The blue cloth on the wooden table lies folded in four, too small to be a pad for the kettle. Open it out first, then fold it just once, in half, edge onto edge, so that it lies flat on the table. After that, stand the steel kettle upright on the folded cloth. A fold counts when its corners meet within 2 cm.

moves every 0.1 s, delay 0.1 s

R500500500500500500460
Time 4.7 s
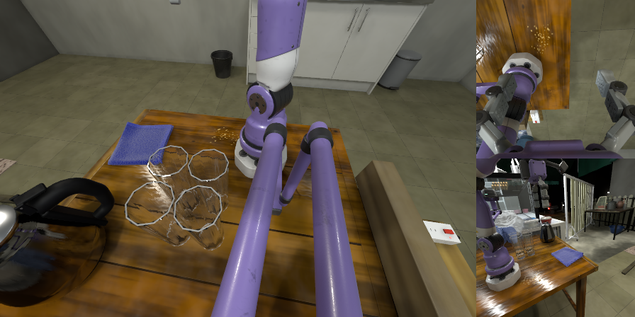C551 R470515373500600500516500599082

R497506499500495500460
R492516497500488500460
R486527496500480500500
R482535494500473500460
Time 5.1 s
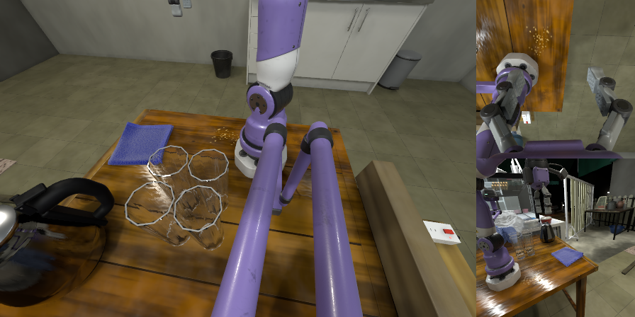C551 R467520372500600500503500600058

R480540493500469500500
R479541494500468501500
R479541494500469501500
R479541493500469500500
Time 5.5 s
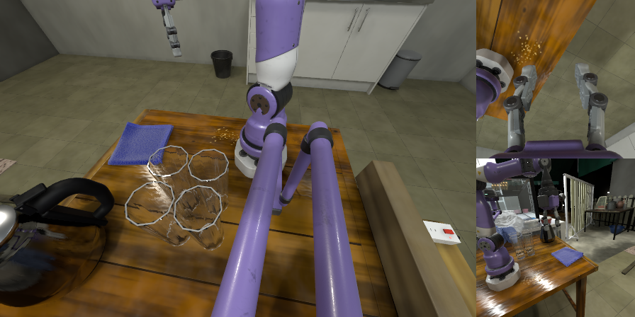C551 R458538370500600500458500591039

R479541493500468500500
R479540493500468501500
R479540493500468501500
R479541494500468501500
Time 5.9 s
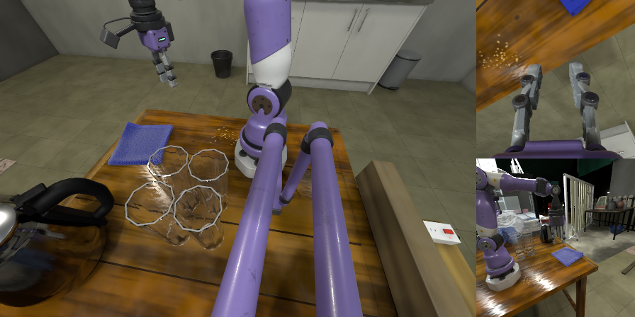C551 R449556366501600500420501560030

R480541494500469501500
R480540493500469501500
R482535494500473501500
R485527496500479501500
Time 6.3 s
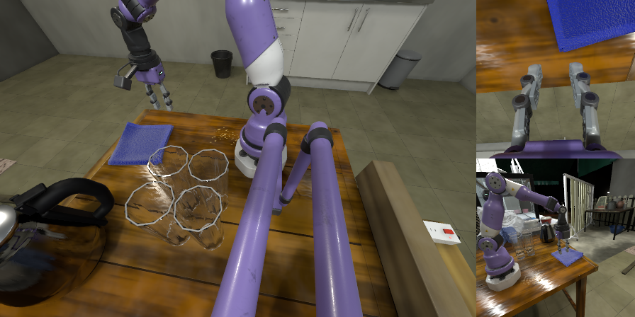C551 R440574363501600500401501517030

R491516498500487501500
hold
R499501500500499500500
hold
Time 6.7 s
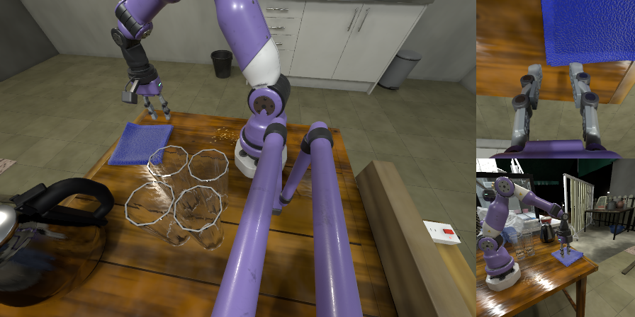C551 R437580363500600500400500501030

hold
R498505497
R496513491
R494519486
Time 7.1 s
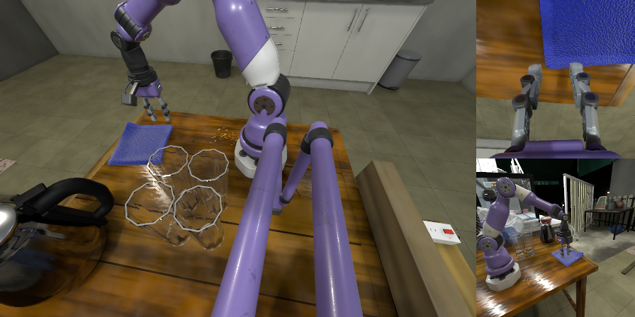C551 R437582361501600500400501501030

R492523484
R494520487
R497514492
R498509497
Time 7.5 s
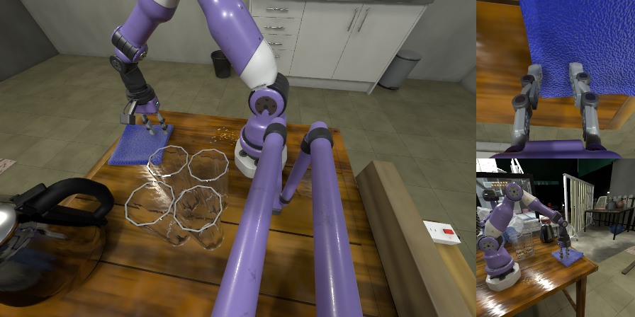C551 R434591356501600500400501501030

R499507499
R500505500
R501505500500500500490
R500505500500500500490
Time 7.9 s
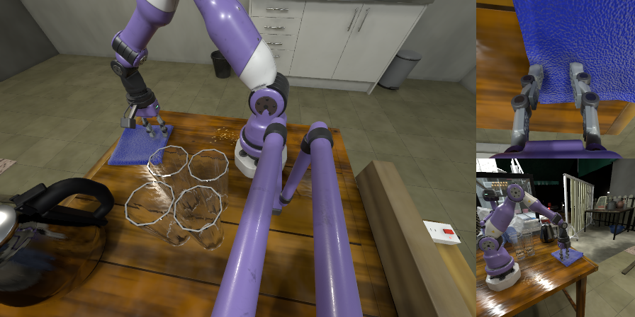C551 R433592355500600500400500501030

R500505500500500500490
hold
R501505500500500500490
hold
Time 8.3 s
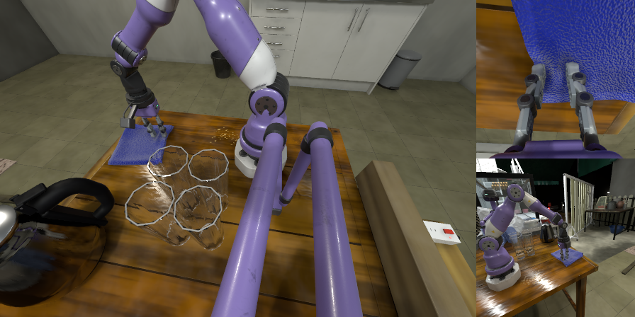C551 R433592355500600500400500501022

hold
hold
R501506500500500500495
hold
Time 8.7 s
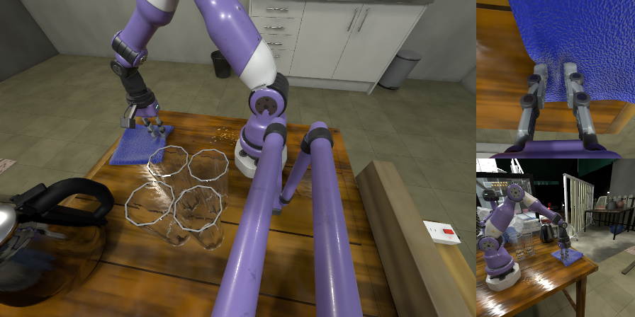C551 R433592355500600500400500501016

R502505500499500499493
R502505500499500499493
R501505500500500500500
hold
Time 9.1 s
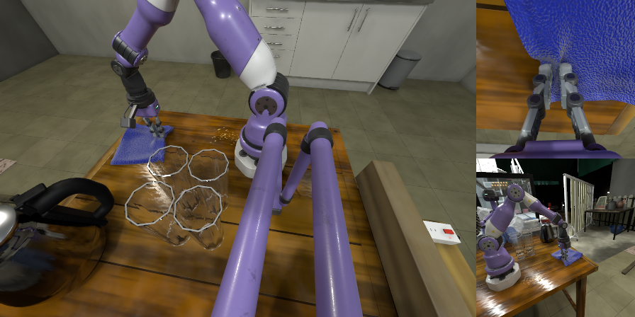C551 R433592355500600500400500501007

hold
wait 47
R507503501500502500500
R515502502500504500500
R521502503500505499500
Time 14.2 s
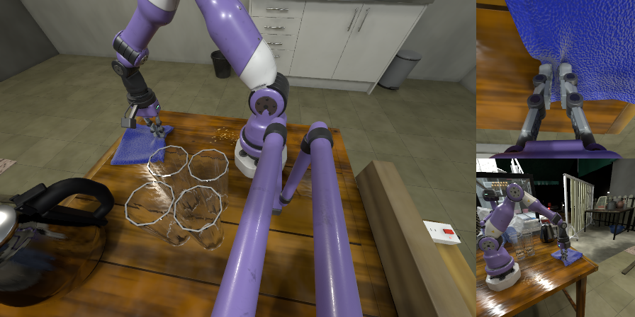C551 R435592355499600500400499503007

R524502504500506499500
R525502505500506499500
R526502504500506499500
R526502504500506499500
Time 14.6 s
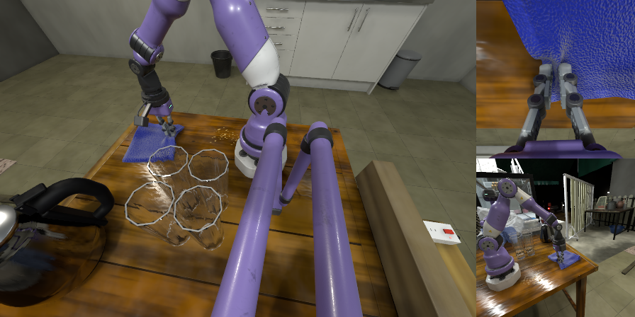C551 R444592357499600500401499511006

R526502504500506499500
R526502505500507499500
R526502505500507499500
R526502504500506499500
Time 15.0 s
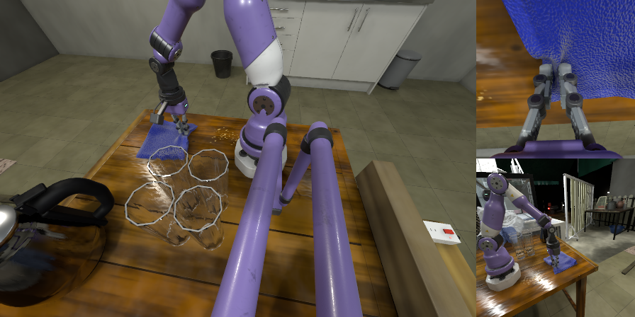C551 R455592359499600500402499520006

R525502504500506499500
R523501504500506499500
R521501503500505499526
R513502502500503499500
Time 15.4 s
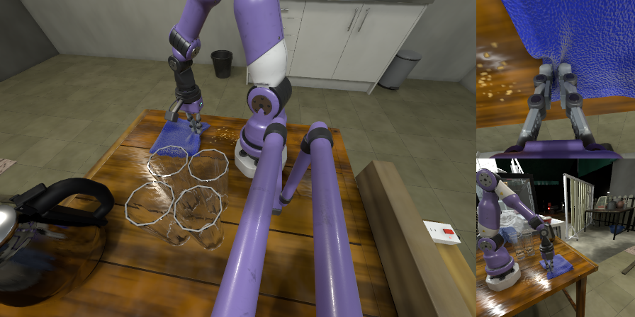C551 R465592360499600500404499529006

hold
hold
hold
hold
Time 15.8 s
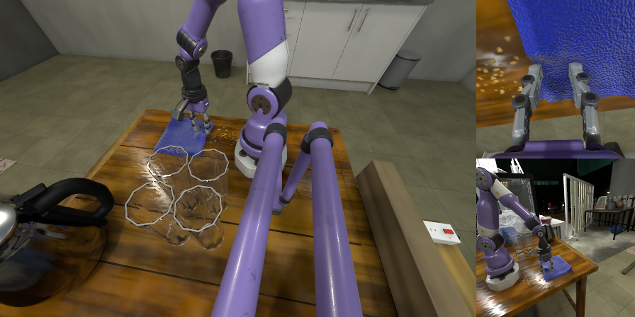C551 R468592361500600500405500531032

hold
hold
R501488500
R501476501500502500500
R500476504500510500500
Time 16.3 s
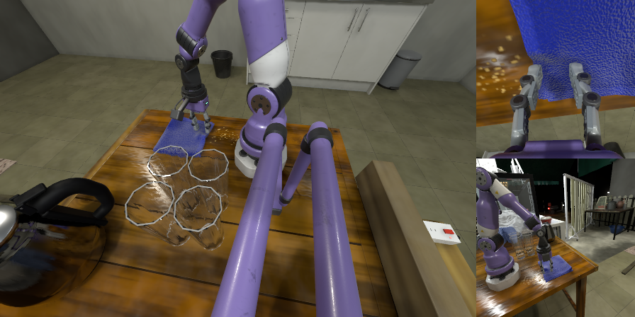C551 R468590361500600500405500531032

R499482506500519500500
R499489507500527500500
R500494507499531499500
R500496508499533499500
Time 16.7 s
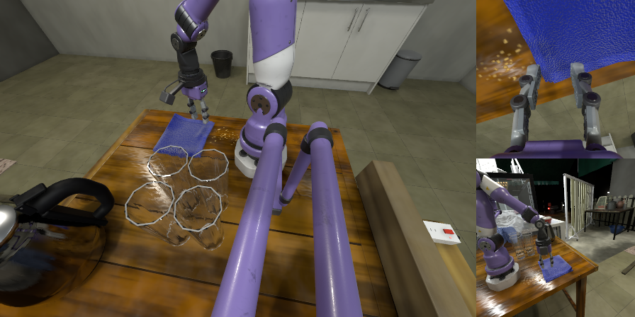C551 R468582363500600500417499555032

R499497509500533500500
R499498509501532500500
R499498508500532500500
R500499508500533500500
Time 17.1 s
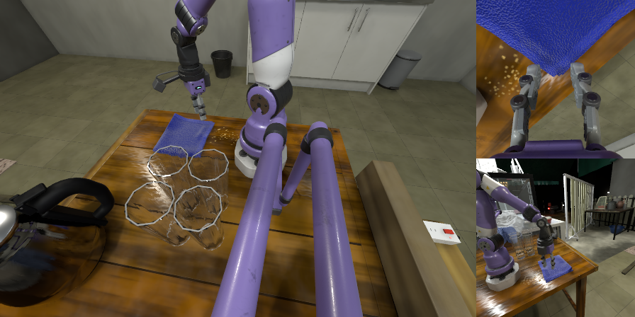C551 R468580367500600500454500589032

R500499508500533500500
R499499508500533500500
R499500508500530500500
R500500505500518500500
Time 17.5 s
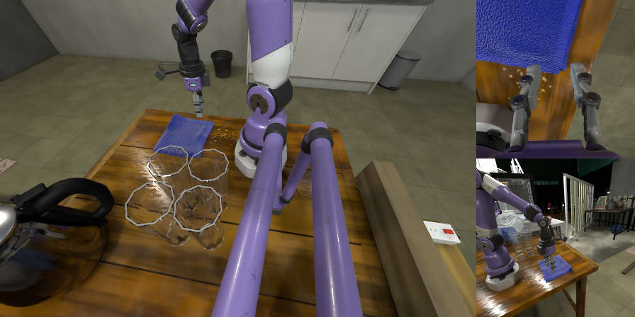C551 R467580370500600499503501600032

R500500502501506500500
hold
R500500500500500500500
R499501500
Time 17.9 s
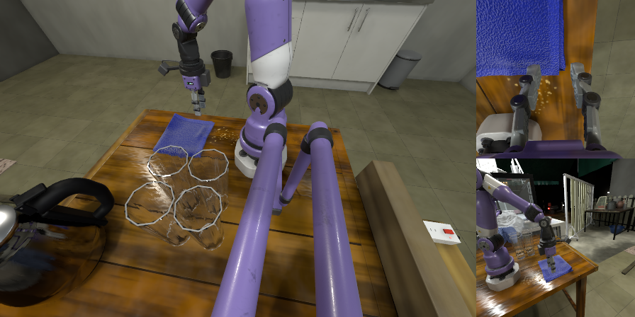C551 R467580372500600500520500598032

R495508502
R491516504501500500500
R489520505502501500500
R489520505502501500500
